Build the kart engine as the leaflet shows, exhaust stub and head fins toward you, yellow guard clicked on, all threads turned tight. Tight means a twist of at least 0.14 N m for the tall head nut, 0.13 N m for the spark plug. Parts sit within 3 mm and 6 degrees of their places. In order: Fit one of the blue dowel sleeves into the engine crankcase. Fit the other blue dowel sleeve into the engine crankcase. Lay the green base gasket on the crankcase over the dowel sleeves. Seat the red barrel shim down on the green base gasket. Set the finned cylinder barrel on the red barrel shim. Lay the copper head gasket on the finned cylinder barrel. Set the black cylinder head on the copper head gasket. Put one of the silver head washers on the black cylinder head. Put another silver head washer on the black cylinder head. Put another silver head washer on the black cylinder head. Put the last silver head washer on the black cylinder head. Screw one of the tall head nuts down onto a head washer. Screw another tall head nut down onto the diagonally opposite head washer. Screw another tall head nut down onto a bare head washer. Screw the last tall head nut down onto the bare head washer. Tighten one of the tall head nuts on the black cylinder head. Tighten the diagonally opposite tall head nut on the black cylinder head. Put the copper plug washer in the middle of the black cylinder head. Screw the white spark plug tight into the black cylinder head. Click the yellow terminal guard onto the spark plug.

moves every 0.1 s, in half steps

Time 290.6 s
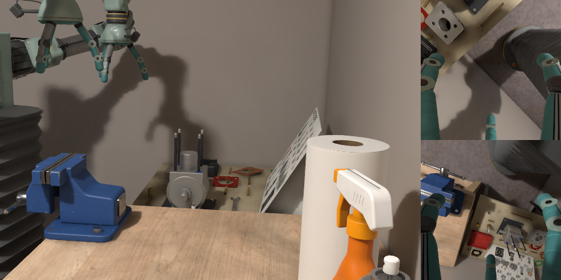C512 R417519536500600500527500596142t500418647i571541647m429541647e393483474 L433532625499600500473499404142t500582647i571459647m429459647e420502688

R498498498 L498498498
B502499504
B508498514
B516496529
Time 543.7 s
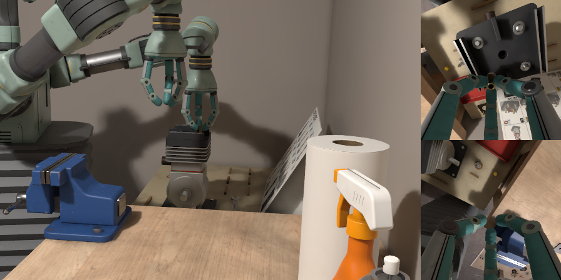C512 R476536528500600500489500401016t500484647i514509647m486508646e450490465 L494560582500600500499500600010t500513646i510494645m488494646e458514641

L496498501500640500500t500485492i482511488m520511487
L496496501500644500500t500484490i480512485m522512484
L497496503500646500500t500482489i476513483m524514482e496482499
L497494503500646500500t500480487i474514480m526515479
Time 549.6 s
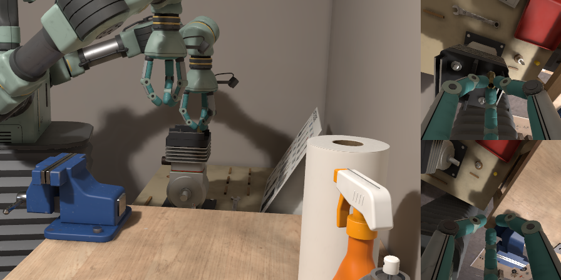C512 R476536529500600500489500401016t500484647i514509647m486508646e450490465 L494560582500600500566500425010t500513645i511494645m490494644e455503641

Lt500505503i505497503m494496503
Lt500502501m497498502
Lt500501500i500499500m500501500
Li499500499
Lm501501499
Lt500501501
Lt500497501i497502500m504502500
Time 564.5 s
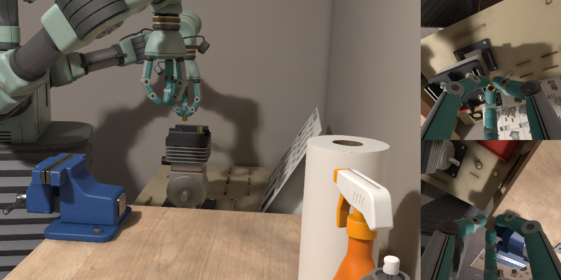C512 R476536529500600500489500401016t500484647i514509647m486508646e450490465 L483556609500600500488500599007t500512645i509495645m490494645e446513669

L479502423500408500500
L483502440498430500500
L488502464498456500500
hold
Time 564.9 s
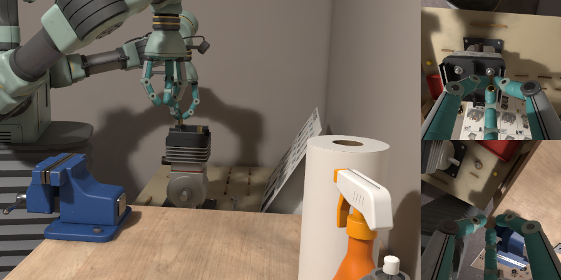C512 R476536528500600500489500401016t500484647i514509647m486508646e450490465 L480556600500600500452500588007t500512645i509495645m490494645e451516661

hold
hold
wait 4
L499498504
hold
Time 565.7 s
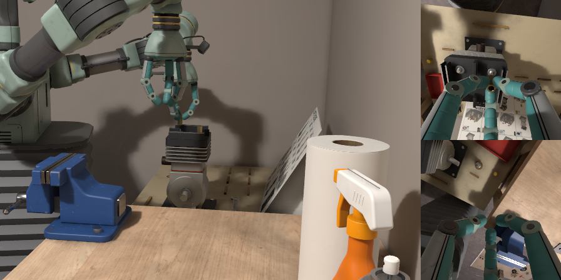C512 R476536529500600500489500401016t500484647i514509647m486508646e450490465 L480556600499600500451500587007t500512645i509495645m490494645e452516661

hold
hold
hold
L494506501
L494516499502500498500
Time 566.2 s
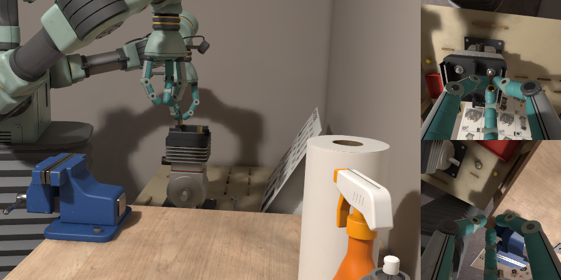C512 R476536529500600500489500401016t500484647i514509647m486508646e450490465 L480557600500600500451500587007t500512645i509495645m490494645e452517661

L494522499
L496522501
hold
hold
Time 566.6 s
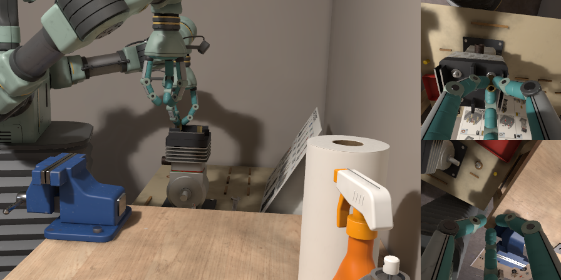C512 R476536529500600500489500401016t500484647i514509647m486508646e450490465 L480560600501600500451500587007t500512645i509495645m490494645e452519661

L498502500t500481488i475515480
Lm525514481
hold
Lt500480488i474515480
L498502500500508500500i474515479
L498502500500522500500m526514480
L498502500500554502500
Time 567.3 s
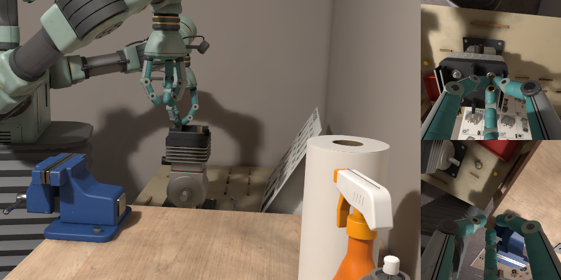C512 R476536529500600500489500401016t500484647i514509647m486508646e450490465 L480560600501600500453500589007t500511645i509495645m490494645e452519661

L498502500500592502500
L498502500500624502500e495482503
L498502500500644500500
L498502500500652500500
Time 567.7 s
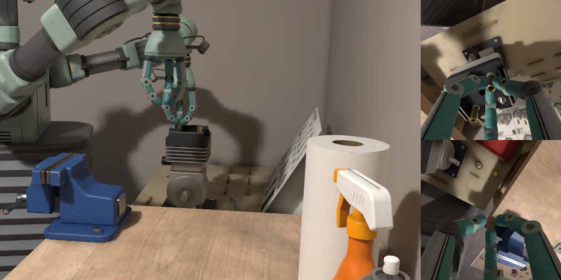C512 R476536529500600500489500401016t500484647i514509647m486508646e450490465 L480560600500600500506500600007t500511645i509495645m490494645e451516662

L498502500502656500500
L498502500502656500500
L498502500502656502500
L498502500500656502500
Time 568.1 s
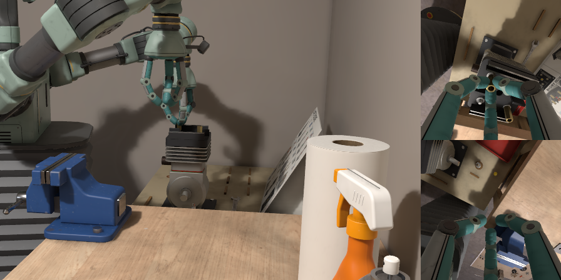C512 R476536529500600500489500401016t500484647i514509647m486508646e450490465 L480560600500600500577499563007t500511645i509495645m490494645e449511662

L498502500500656502500
L498502498500656502500
L496502499500656500500
L496502499500656500500
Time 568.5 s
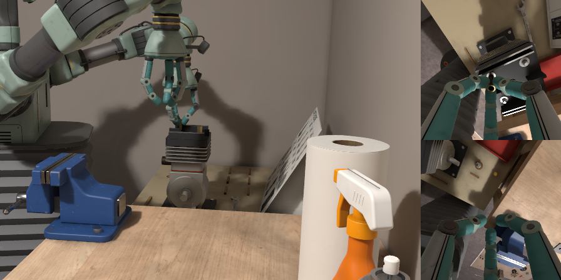C512 R476536529500600500489500401016t500484647i514509647m486508646e450490465 L480560600500600500599500486007t500511645i509495645m490494645e448506662

L496502499500656500500
L496502499502656502500e497488497
L496502499502656502500
L496502499502656502500
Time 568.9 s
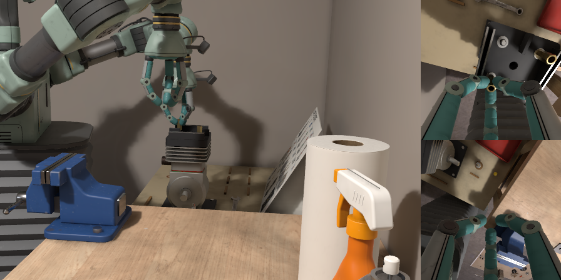C512 R476536529500600500489500401016t500484647i514509647m486508646e450490465 L480560600500600500557500418007t500511645i509495645m490494645e447503662

L496502499500656502500
L496502499500656502500
L496502501500656502500
L494502501500656502500
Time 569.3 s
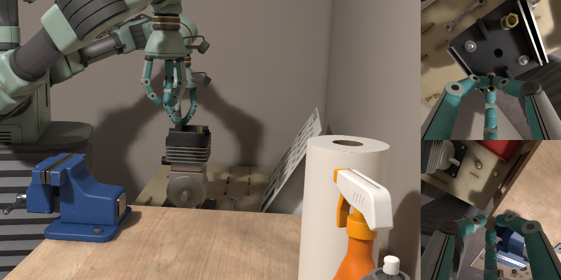C512 R476536529500600500489500401016t500484647i514509647m486508646e450490465 L480560600500600500478500402007t500511645i509494645m490494645e446500661

L494502501500656502500
L494502501500656502500
L494502501500656502500
L494502501502656502500
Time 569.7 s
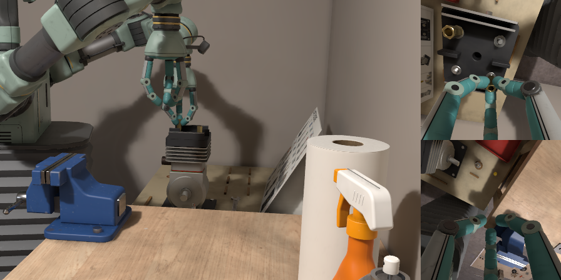C512 R476536528500600500489500401016t500484647i514509647m486508646e450490465 L480560600500600500414500450007t500511645i509494645m490494645e445498661

L496502501502656502500
L496502501502630502500
L497502503500586502500
L497500503500544500500
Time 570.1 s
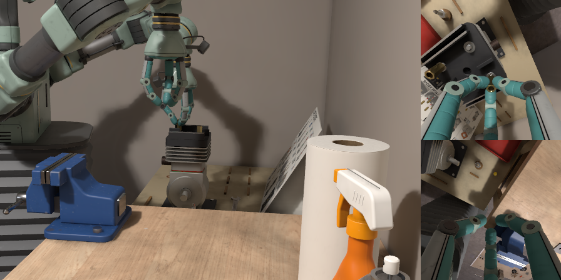C512 R476536528500600500489500401016t500484647i514509647m486508646e450490465 L480560600500600500402500519007t500511645i509495645m490494645e445496660

hold
hold
hold
L497500503500498500500t500484491i479512486m520512487
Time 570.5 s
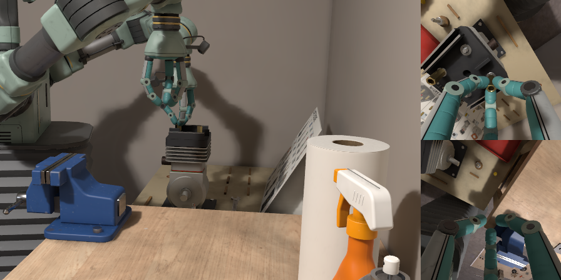C512 R476536529500600500489500401016t500484647i514509647m486508646e450490465 L480560600500600500404500526007t500511645i509495645m490494645e445496660

L497498503500492500500t500495497i492505496m507504496
L497496503500478500500t500501500i501500500m499500500
L497496503500460500500t500502500i502499500m499499500
L497496503500426500500t500503500i502499500m498499500
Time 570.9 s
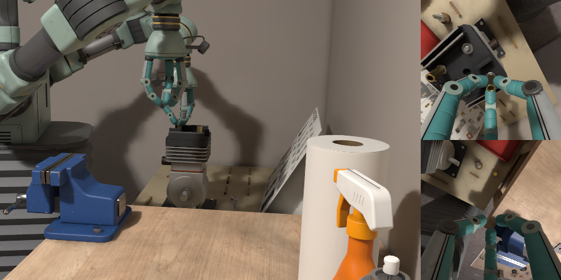C512 R476536529500600500489500401016t500484647i514509647m486508646e450490465 L480560600500600500402500518011t500513645i511494646m488492646e445496660

L497496503500394500500
L498496502500372498500i500499499
L498496502498360498500
L498498502498356498500
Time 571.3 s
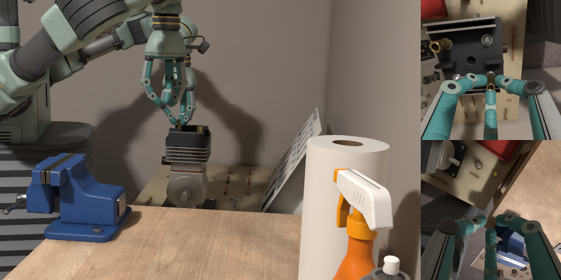C512 R476536529500600500489500401016t500484647i514509647m486508646e450490465 L480560600500600501409500459015t500515645i513492646m487492646e445497661

L496498501498354498500e509522504
L496498501500354500500
L496498501500354500500
L498498500500354500500
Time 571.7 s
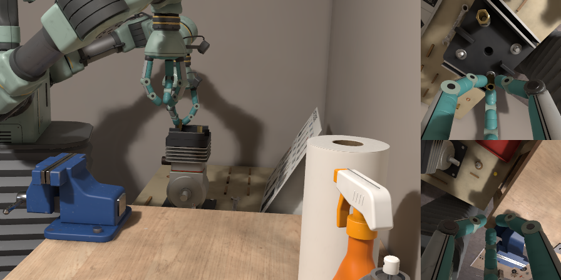C512 R476536529500600500489500401016t500484647i514509647m486508646e450490465 L480560600500600500464500407015t500515645i513492645m487492646e446499661

L498498500500354498500
L498498500500354498500
L498496502500354498500i501500500
L496498501500354498500t500501501i503499501m498499501
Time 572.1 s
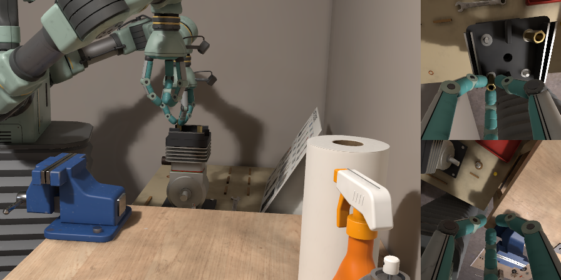C512 R476536529500600500489500401016t500484647i514509647m486508646e450490465 L480560600500600500540500408015t500515645i513492645m487492646e447502662

L498498500500354498500t500502501
L496498501500354498500t500503501m497499501
L498498500500356498500i502499501
L496498501498356498500
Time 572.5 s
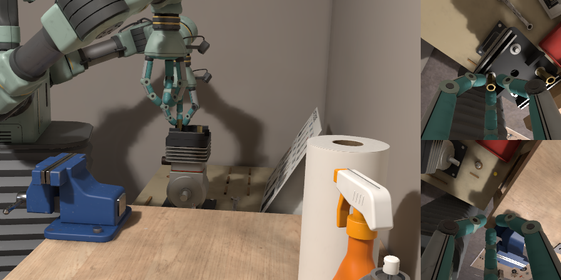C512 R476536529500600500489500401016t500484647i514509647m486508646e450490465 L480560600500600500593500463020t500518646i515491646m484491647e448504662

L496498501498354498500e510530500
L498498502498354498500
L498498502500354500500
L498498500500354500500
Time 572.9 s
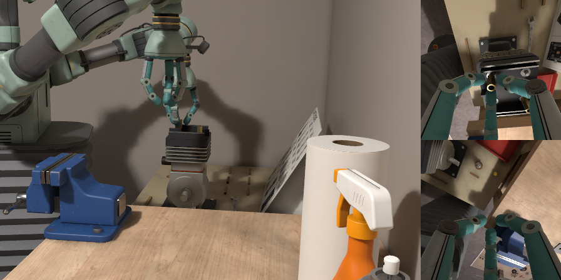C512 R476536529500600500489500401016t500484647i514509647m486508646e450490465 L480560600500600500592500539022t500519646i516491647m484491647e449508663

L496498501500354500500
L498498500500354498500
L496498501500354498500
L498498500500354498500e511536495
